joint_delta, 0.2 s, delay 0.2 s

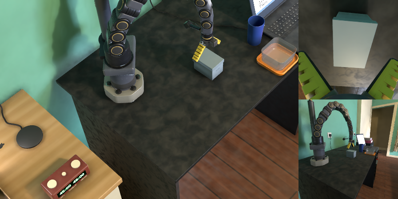R joints -9 12 -7 30 29 8 37, 339 72 846, -1 0 -100, 72 70 -1, 88. Camera 241 -1273 2330, -7 60 -80, 100 0 -8

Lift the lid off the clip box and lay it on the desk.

R501504499498500498500499
